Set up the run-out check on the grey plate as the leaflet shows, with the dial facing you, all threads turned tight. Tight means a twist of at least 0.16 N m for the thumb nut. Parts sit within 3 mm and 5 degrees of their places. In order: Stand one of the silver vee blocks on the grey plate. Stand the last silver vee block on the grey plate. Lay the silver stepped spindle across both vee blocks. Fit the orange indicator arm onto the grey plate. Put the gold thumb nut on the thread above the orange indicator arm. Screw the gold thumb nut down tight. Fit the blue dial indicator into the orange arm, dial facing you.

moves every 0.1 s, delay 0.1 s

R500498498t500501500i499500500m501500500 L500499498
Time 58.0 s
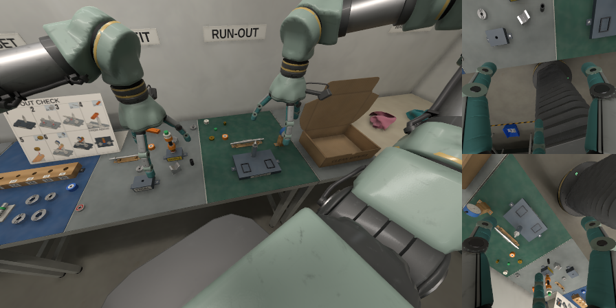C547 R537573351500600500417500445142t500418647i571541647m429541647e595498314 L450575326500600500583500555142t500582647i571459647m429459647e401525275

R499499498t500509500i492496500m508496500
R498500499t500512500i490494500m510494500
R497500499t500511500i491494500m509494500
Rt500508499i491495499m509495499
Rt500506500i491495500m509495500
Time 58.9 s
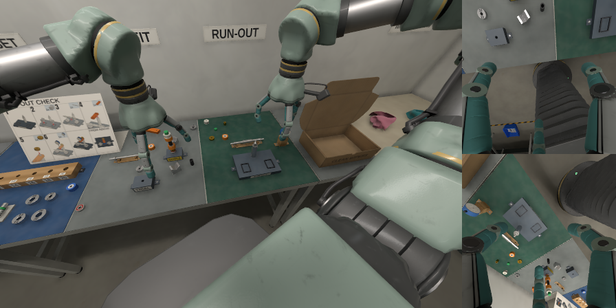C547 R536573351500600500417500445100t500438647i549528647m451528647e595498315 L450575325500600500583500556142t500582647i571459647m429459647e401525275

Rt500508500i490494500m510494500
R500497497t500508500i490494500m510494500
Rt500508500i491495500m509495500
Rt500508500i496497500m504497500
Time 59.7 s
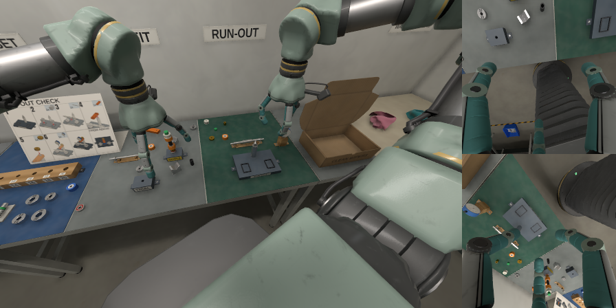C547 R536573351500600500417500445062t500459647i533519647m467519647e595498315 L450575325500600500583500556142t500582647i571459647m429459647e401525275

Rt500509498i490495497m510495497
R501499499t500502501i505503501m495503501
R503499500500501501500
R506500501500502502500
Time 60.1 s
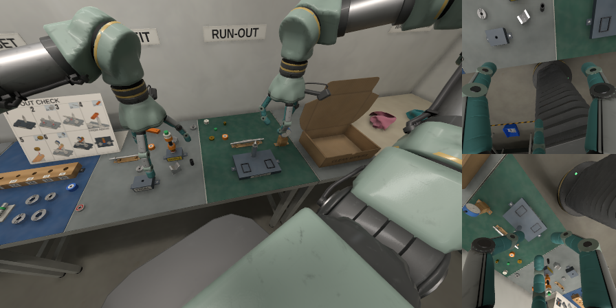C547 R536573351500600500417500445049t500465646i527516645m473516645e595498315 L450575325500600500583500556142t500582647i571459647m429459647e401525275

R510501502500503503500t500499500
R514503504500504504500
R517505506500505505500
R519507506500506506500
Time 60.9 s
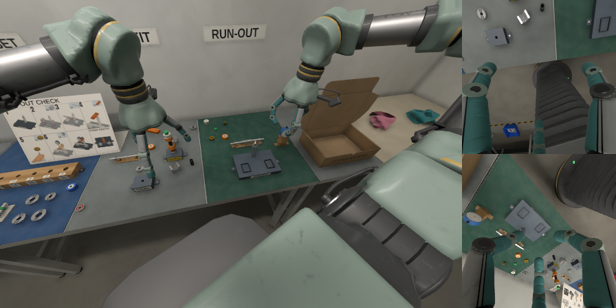C547 R546578355487599499412487455056t500463646i531518646m469518646e609512311 L450575325500600500583500556142t500582647i571459647m429459647e401525275

R513527506496505510500e522548502
R507532505495503510500e518553506
R500535504495501510500e512555510
R492538503495499511500e507557513
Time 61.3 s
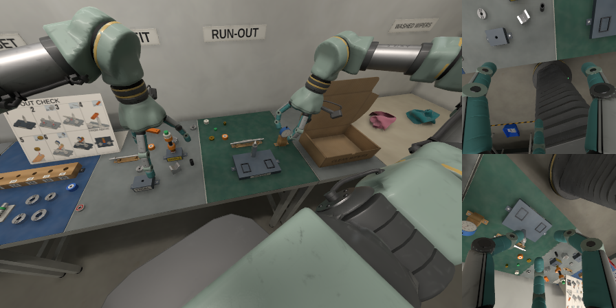C547 R550588358474596495412474460057t500463646i531518646m469518646e616529312 L450575325500600500583500555142t500582647i571459647m429459647e401525275

R483539503495497510500e500558518
R474540502495494510500e494557523
R465539502495492508500e485557527
R457536501496490508500e478552531
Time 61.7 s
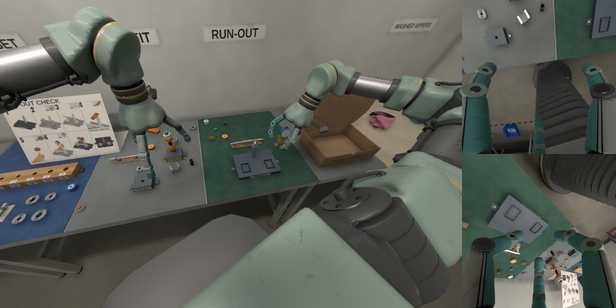C547 R544602359462592487418460459057t500463646i531518646m469518646e615549318 L450575325500600500583500555142t500582647i571459647m429459647e401525275

R451532500497488506500e470547534
R446528499498485505500e462539537
R442523499500483503500e456531539
R440517499502482501500e451520540
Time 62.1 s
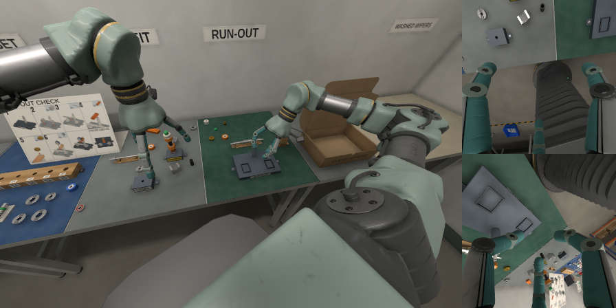C547 R527614359458588477428453449057t500463646i531518646m469518646e603563330 L450575325500600500583500556142t500582647i571459647m429459647e401525275

R440512498503482499500e449512538
R443507498505482497500e445504537
R446503498507481496500e444497534
R450499499509481495500e446489530
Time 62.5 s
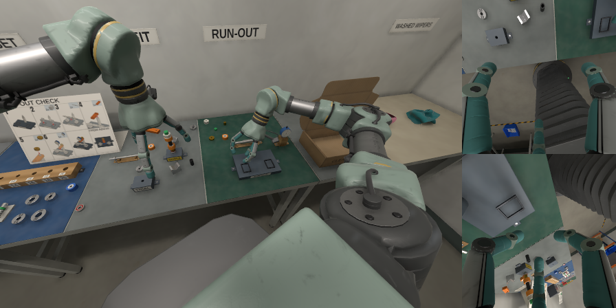C547 R506619359465589472441456433057t500463646i531518646m469518646e586565342 L450575325500600499583500556142t500582647i571459647m429459647e401525275

R455496500510482493500e445483527
R460493502511484492500e447478523
R465490504512485492500e450473519
R470488506512486492500e456473514
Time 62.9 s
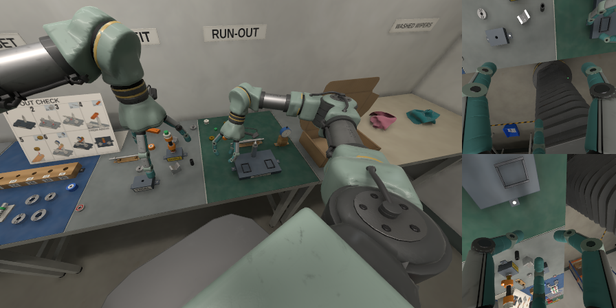C547 R491618360479595476454469417057t500463646i531518646m469518646e568558351 L450575325500600500583500556142t500582647i571459647m429459647e401525275

R475487507512487492500e459471511 Le501501501
R480486507512489492500e463471507
R484487508511491492500e466473505
R487487507510493493500e470477503
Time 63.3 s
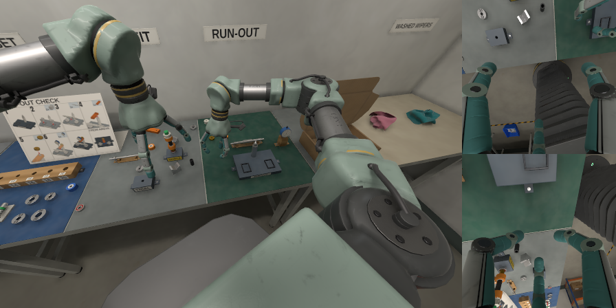C547 R483614363491599488465485407057t500463646i531518646m469518646e556548354 L450575325500600500583500556142t500582647i571459647m429459647e402525275

R489486507509494494500e477478501
R492489506508495496500e482482500
R495491504506496497500
R497493502
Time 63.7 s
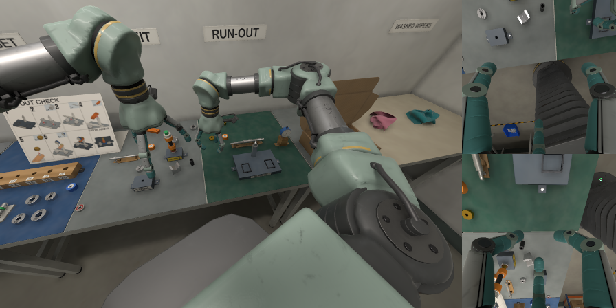C547 R480610367498600498472497404057t500463646i531518646m469518646e549541354 L450575325500600500583500556142t500582647i571459647m429459647e402525275

R498496501502499498500
hold
hold
hold
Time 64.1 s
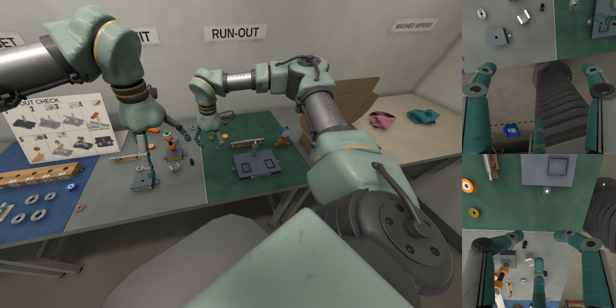C547 R480609368500600500473500404057t500463646i531518646m469518646e548540354 L450575325500600499583500556142t500582647i571459647m429459647e402524275

R497494501 L494499495
R494489505 L488500491
R487479513 L476502484
R481471520 L465504477
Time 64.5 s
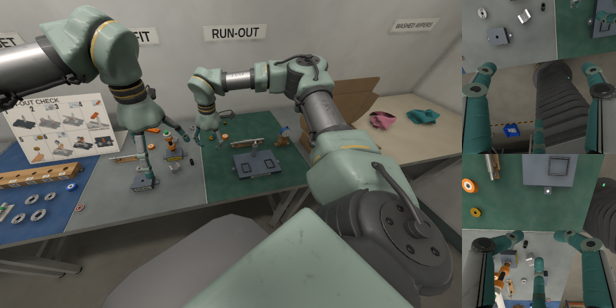C547 R478608369500600500473500404057t500463646i531518646m469518646e545538354 L448575324500600500583500556142t500582647i571459647m429459647e398525272

R477466525 L451506469
R477466526500500501500 L443507463
R481471520 L438507460
R488479513 L439507459
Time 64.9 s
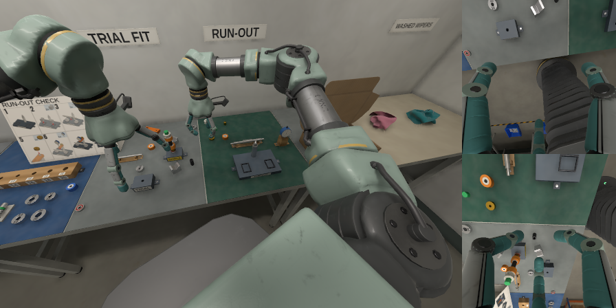C547 R471597378500600500473500404057t500463646i531518646m469518646e536533352 L431578314501600500583500555142t500582647i571459647m429459647e383527258

R494488506 L444506463
L453505468500500501500e472509458
L466503477
L478502485
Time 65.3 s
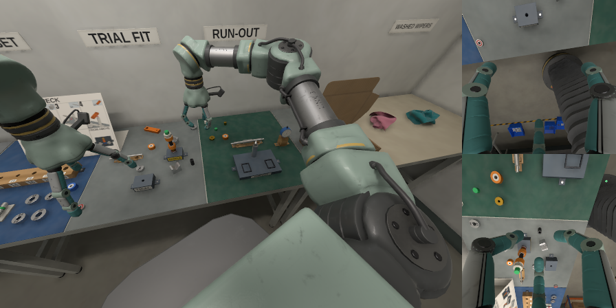C547 R469593381499600500473500404057t500463646i531518646m469518646e534531352 L413580302500600500583500556142t500582647i571459647m429459647e373529243

L489501492
hold
hold
hold
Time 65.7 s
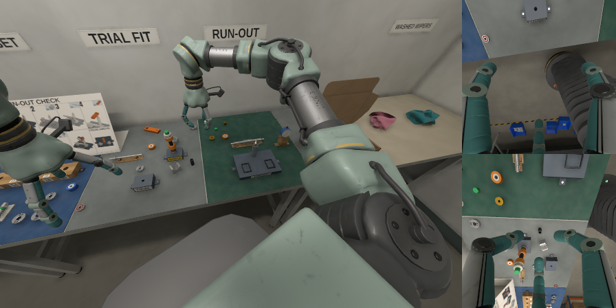C547 R469593381499600500473500404057t500463646i531518646m469518646e534531352 L408581299500600500583500556142t500582647i571459647m429459647e371530240

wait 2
R501499499 L501498498
hold
L501497498
R501499499
hold
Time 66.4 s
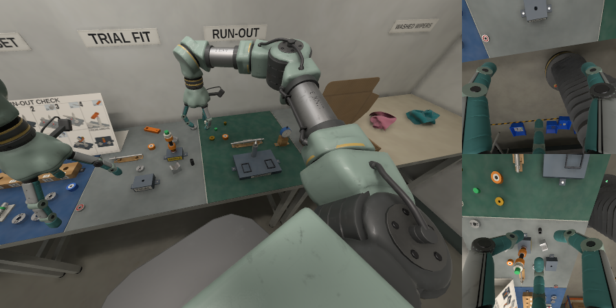C547 R469593381499600500473500404057t500463646i531518646m469518646e534532352 L408580299500600500583500556142t500582647i571459647m429459647e371529240

hold
hold
B504504498
B512511495
R499499499 B522520491
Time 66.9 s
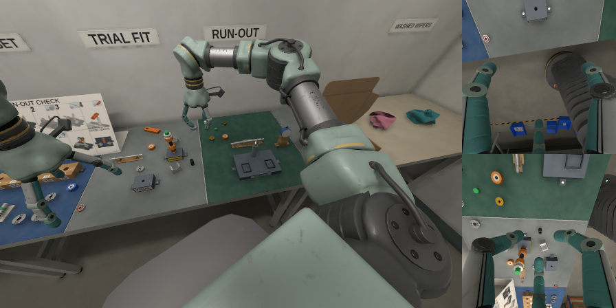C547 R468593381499600500473500404057t500463646i531518646m469518646e532532353 L408580299499600500583501556142t500582647i571459647m429459647e369529240

B531528488
B538535485
B544540482
B548543480
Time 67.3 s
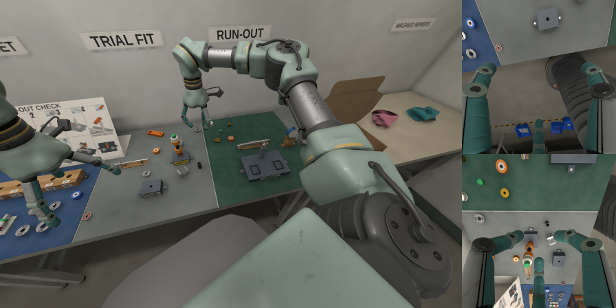C547 R468594381500600500473500404057t500463646i531518646m469518646e533532352 L407581299500600500583500556142t500582647i571459647m429459647e371530240

B550544479
B551545479
B550544480
B547542481
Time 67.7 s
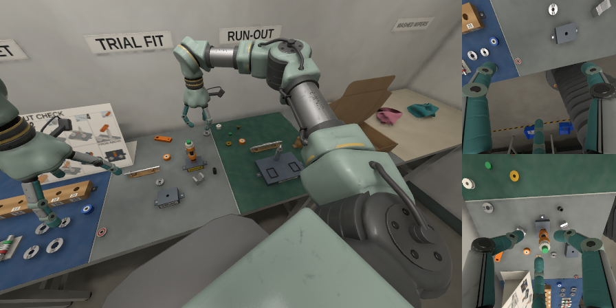C547 R469593381499600500473500404057t500463646i531518646m469518646e534532352 L408580299500600500583500555142t500582647i571459647m429459647e371529240

B541537483
B535532485
B528525488
B519518492
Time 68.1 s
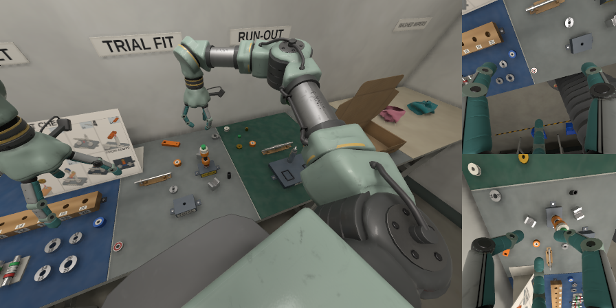C547 R470593381500600500473500404057t500463646i531518646m469518646e536531352 L409581299500600500583500556142t500582647i571459647m429459647e373529239

B510509496
L504498499
hold
hold
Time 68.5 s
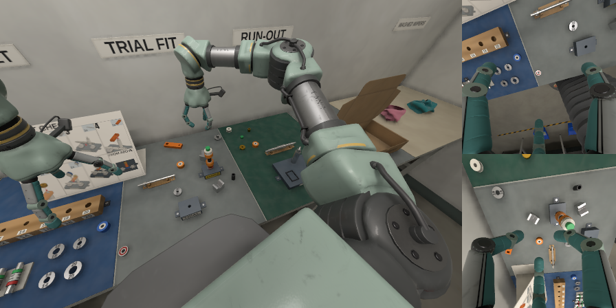C547 R470593381499600500473500404057t500463646i531518646m469518646e535531352 L409580299500600500583500555142t500582647i571459647m429459647e372529240

hold
hold
hold
hold
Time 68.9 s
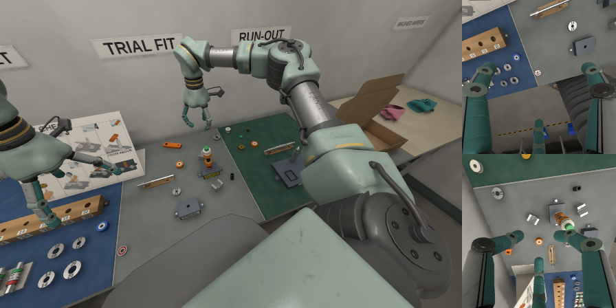C547 R469594381500600500473500404057t500463646i531518646m469518646e534532352 L408581299500600500583500556142t500582647i571459647m429459647e371529240

hold
hold
hold
hold
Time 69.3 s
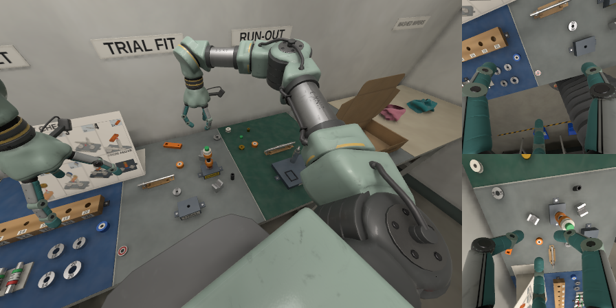C547 R469593381499600500473500404057t500463646i531518646m469518646e534532352 L408580299500600500583500556142t500582647i571459647m429459647e371529240

hold
R497502501
R495507504
R492519506
R491533507
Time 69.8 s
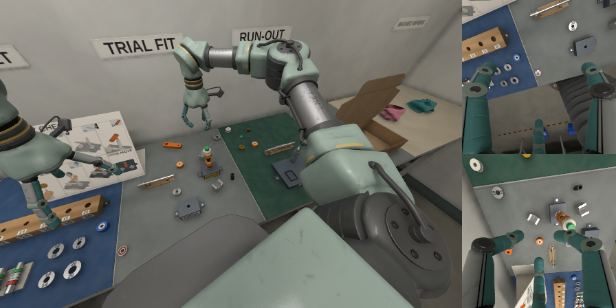C547 R468595382499600500473500404057t500463646i531518646m469518646e532533352 L408580299500600500583500556142t500582647i571459647m429459647e371529240

R491549507
R492560506
R494566505
R496565503
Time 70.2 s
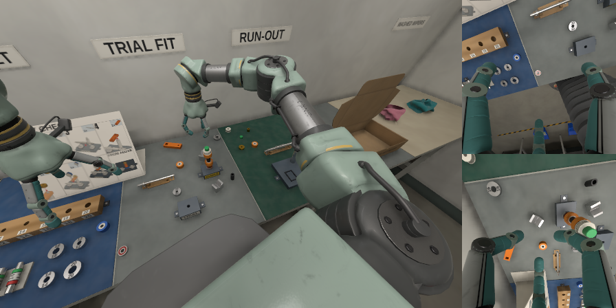C547 R465612385500600499473499404057t500463646i531518646m469518646e527545353 L408580299500600500583500556142t500582647i571459647m429459647e371529240

R497557502501500500500
R499547501
R500533499
R500522498
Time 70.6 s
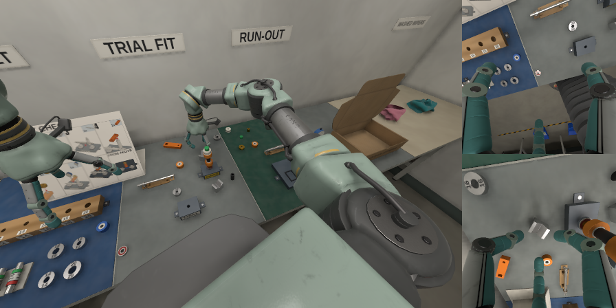C547 R463632386500600500473500404057t500463646i531518646m469518646e524557353 L408580299500600500583500556142t500582647i571459647m429459647e371529240

R501511499
R501504499
hold
hold
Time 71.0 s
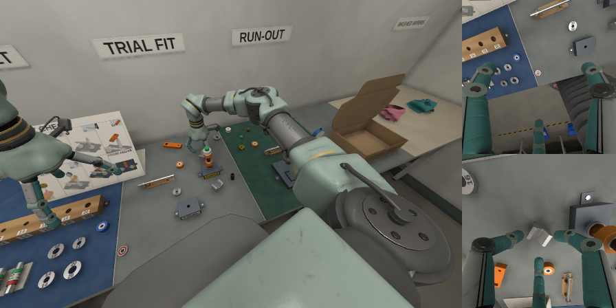C547 R463637386500600500473500404057t500463646i531518646m469518646e524559353 L408580299500600500583500556142t500582647i571459647m429459647e371529240

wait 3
R502504500t500504500i496498500m504498500
R502511501
R502519502t500501500i499500500m501500500
R502523501t500508498i490494497m510494497
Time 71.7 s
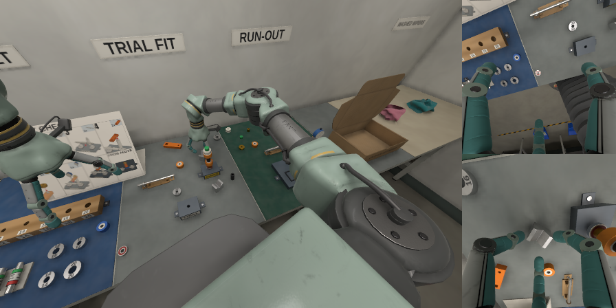C547 R464639386500600500473500404050t500467646i528517646m472517646e523561353 L408580299500600500583500556142t500582647i571459647m429459647e371529240

R502522500t500501500i499499500m501499500
R501518498t500507499i492495498m508495498
R500510499500500500500t500498501i504502502m496502502
Rt500498501
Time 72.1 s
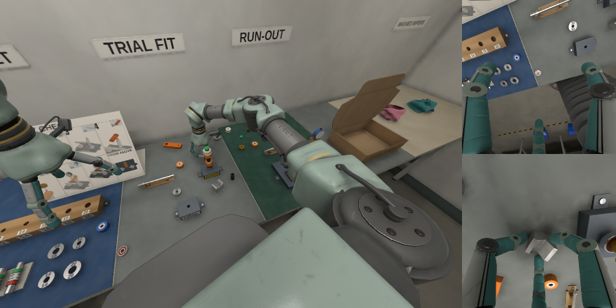C547 R464647387500600500473500404039t500471646i523513645m477513645e522566351 L408580299500600500583500556142t500582647i571459647m429459647e371529240

R501500499
hold
hold
Rt500508500i492496500m508496500
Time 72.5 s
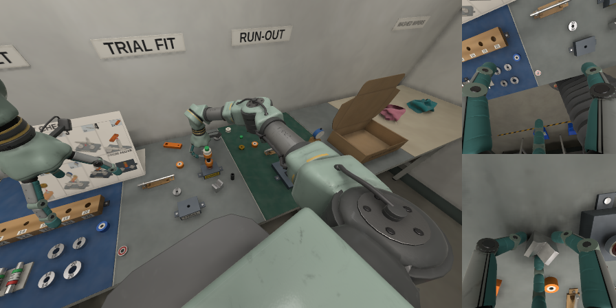C547 R464648387500600500473500404047t500468647i528516647m472516647e521566351 L408580299500600500583500556142t500582647i571459647m429459647e371529240

Rt500504499i495497499m505497499
Rt500515495i481489492m519489492
Rt500505500i495497500m505497500
Rt500498501i500500501m500500501
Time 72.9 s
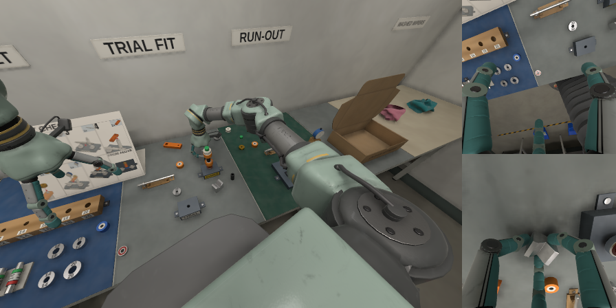C547 R464648387500600500473500404032t500476645i521511646m479512646e521566351 L408580299500600500583500556142t500582647i571459647m429459647e371529240

Rt500511495i484491492m516491492
Rt500524487i468483478m532483478
Rt500531482i462479469m538479469
R501494498t500529483i463480471
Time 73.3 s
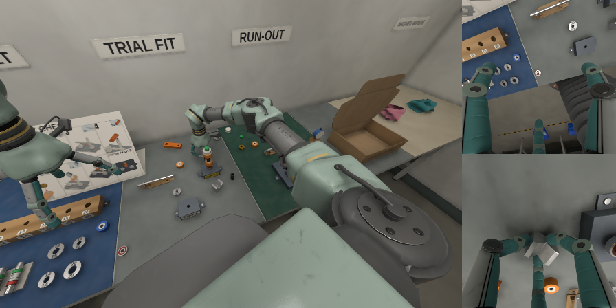C547 R464648387500600500473500404027t500479644i520510645m480510645e521566351 L408580299500600500583500556142t500582647i571459647m429459647e371529240

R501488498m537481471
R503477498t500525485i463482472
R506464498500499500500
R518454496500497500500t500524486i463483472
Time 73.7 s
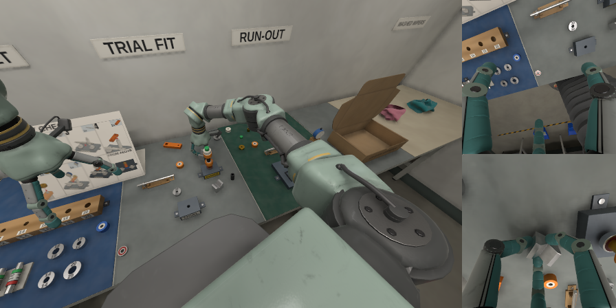C547 R465642386500600500473500404025t500481643i519509645m480509645e524562352 L408580299500600500583500556142t500582647i571459647m429459647e371529240

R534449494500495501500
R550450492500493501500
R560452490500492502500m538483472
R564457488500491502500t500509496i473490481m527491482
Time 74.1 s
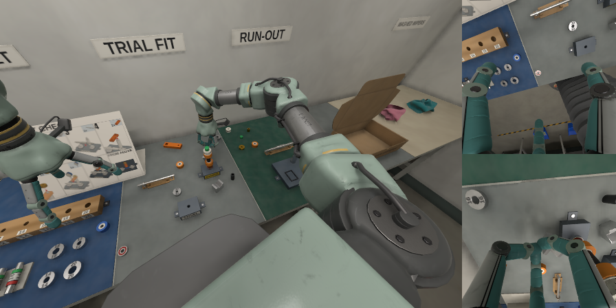C547 R479625385499600501480500402000t500497635i508501639m491499638e542550355 L408580299500600500583500556142t500582647i571459647m429459647e371529240

R566461488500491502500t500505499i478492486m522493487
R556469490500492501500t500483511i509509508m491509508
R535481493t500485508i509509506
hold
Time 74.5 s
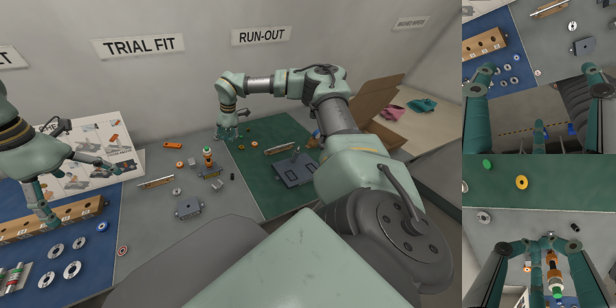C547 R498614382496600501489501401011t500486644i512506644m487504645e563544352 L408580299500600500583500556142t500582647i571459647m429459647e371529240

Rm496506502
hold
Rt500499501
R501498498t500498501
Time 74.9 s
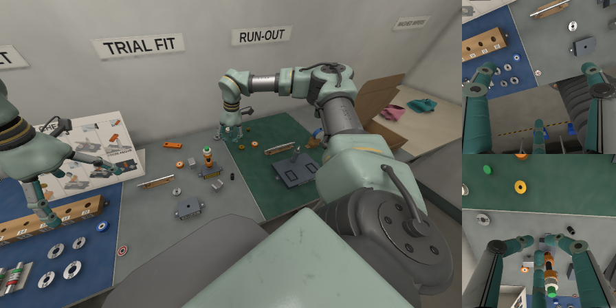C547 R499614381497600500490500401023t500481646i517510646m483510647e564543352 L408581299500600500583500556142t500582647i571459647m429459647e371529240

hold
hold
hold
R493499501500498500500t500495500i505503500m495502500
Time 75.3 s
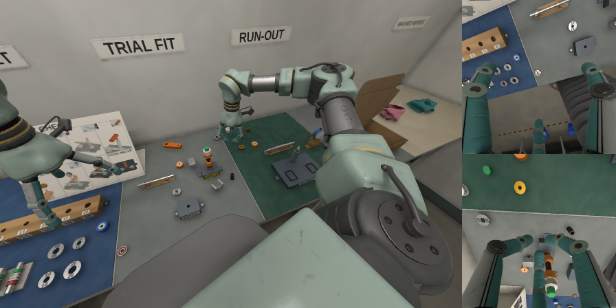C547 R499614381497600500490500401024t500480647i517510646m483510647e564543352 L408580299500600500583500556142t500582647i571459647m429459647e371529240

R486499504500496500500t500487500i512507500m488507500
R471498509501492500500t500484500i514508500m486508500
R458498513501488499500m489506500
R442499516501483499500i506504500
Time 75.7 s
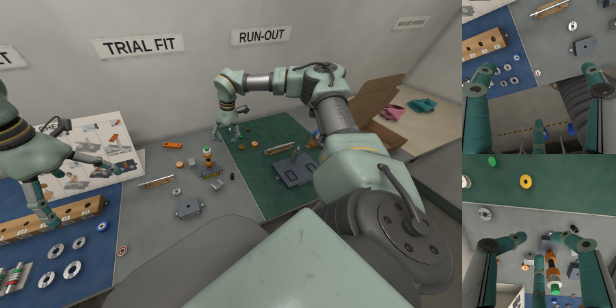C547 R491614384497600501498500400053t500465647i530517646m471517647e555543354 L408580299500600500583500556142t500582647i571459647m429459647e371529240

R432502515501480499500
R427508506501478499500
R429515493501478499500
R438524474501480499500
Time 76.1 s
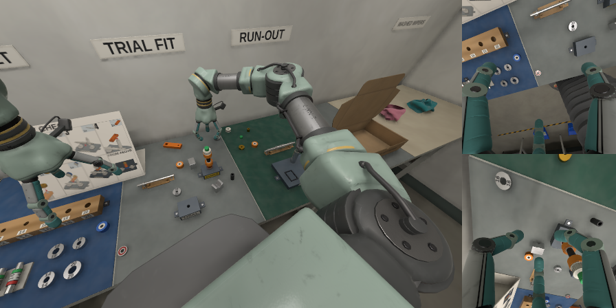C547 R467617387499600500523500403058t500463647i532519646m468518647e529545354 L408581299500600500583500556142t500582647i571459647m429459647e371529240

R450530460501483499500
R466536460500487499500
R478538468500491500500
R489534482
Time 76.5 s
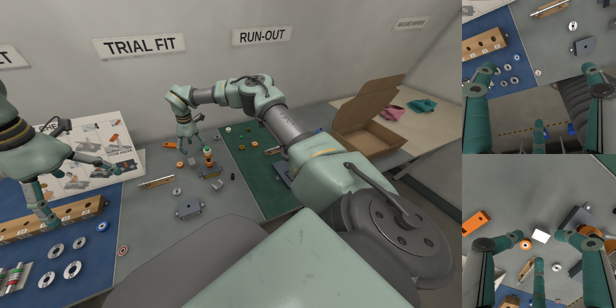C547 R452629376500600500540500408058t500463647i532519646m468518647e517552351 L408580299500600500583500556142t500582647i571459647m429459647e371529240

R496525492
R500513498
hold
hold
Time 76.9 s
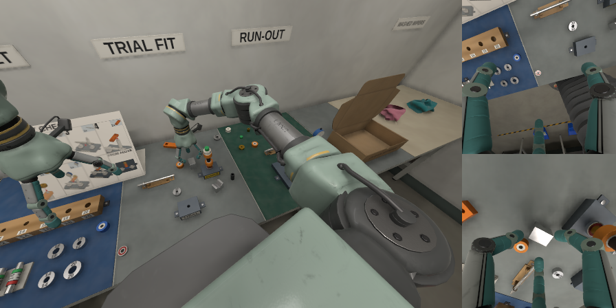C547 R451636374500600500541500409058t500463647i532519646m468518647e515557351 L408580299500600500583500556142t500582647i571459647m429459647e371529240

hold
hold
R501499499
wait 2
R501503499t500505500i496498500m504498500
R501509499
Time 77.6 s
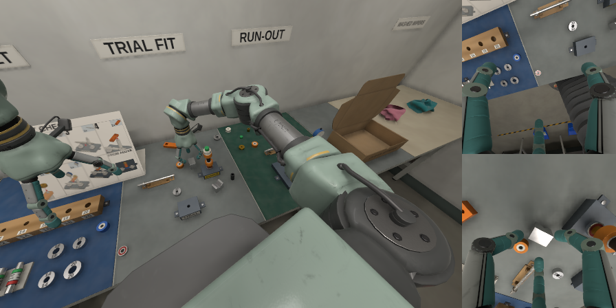C547 R451636374500600500541500409057t500464647i532518646m469518647e516557351 L408580299500600500583500556142t500582647i571459647m429459647e371529240

R501516499500499500500i496498500
R501520499t500507498i492495498m509495497
R501519499t500501500i499499500m501500500
R501515499
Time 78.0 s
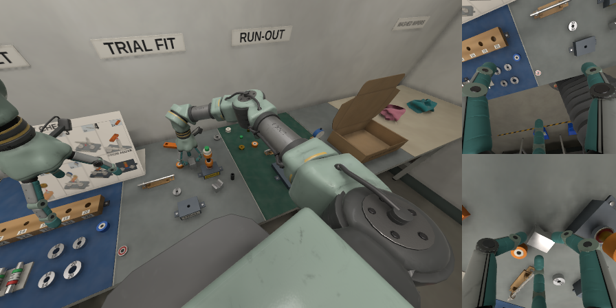C547 R451643374500600500542500409042t500471646i525515645m476514645e514561350 L408580299500600500583500556142t500582647i571459647m429459647e371529240

R501508499t500497501
hold
Rm499500500
hold
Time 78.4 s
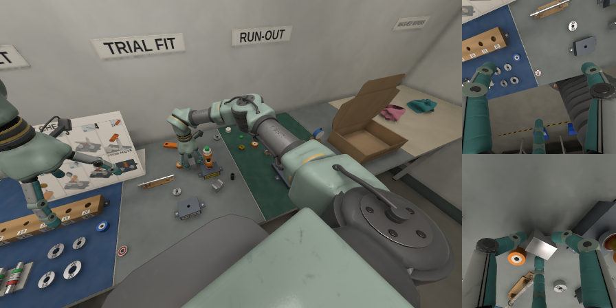C547 R451645374500600500542500409047t500468647i527516646m472516646e514563350 L408580299500600500583500556142t500582647i571459647m429459647e371529240

hold
Rt500509500i493496500m507496500
Rt500512500i490494500m510494500
Rt500504500i498499500m502499500
Rt500509496i488493495m512493495
Rt500521489i474485484m526485484
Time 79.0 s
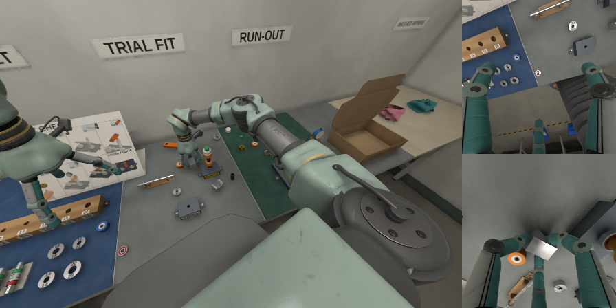C547 R451645374500600500542500409033t500476647i522512646m478512646e514563350 L408580299500600500583500556142t500582647i571459647m429459647e371529240

Rt500531481i463479471m537479471
R501494499t500531481i463480471m538479470
R501487499t500527483m537482471
R504476502t500525485i463482472
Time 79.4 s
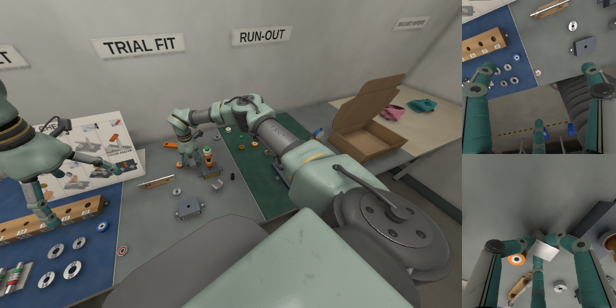C547 R451644374500600500542500409024t500482643i520509644m480509644e514562350 L408580299500600500583500556142t500582647i571459647m429459647e371529240

R511463506m537482472
R525460517i463483472
R543466530500501500500
R558477540t500524486i462483472m538483472
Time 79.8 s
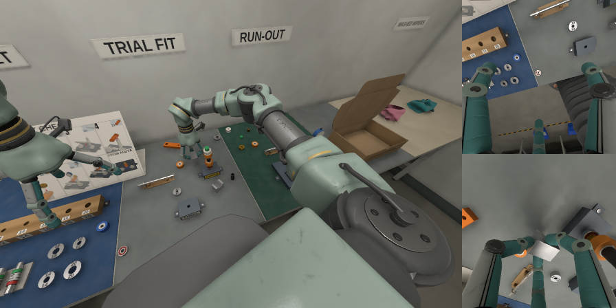C547 R458633379500600500541500409024t500483643i519509644m480509645e522555353 L408580299500600500583500556142t500582647i571459647m429459647e371529240

R565483545
R570486538500501500500
R574487524
R575489501500502499500t500523486i462483471m538483471
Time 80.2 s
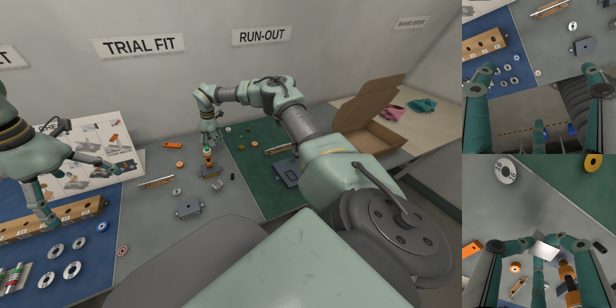C547 R481628393500600500540500408024t500483643i520509645m480510645e539551355 L408580299500600500583500556142t500582647i571459647m429459647e371529239

R571492476
R564494455500502500500
R558496442i461484470m539483470
R553497437
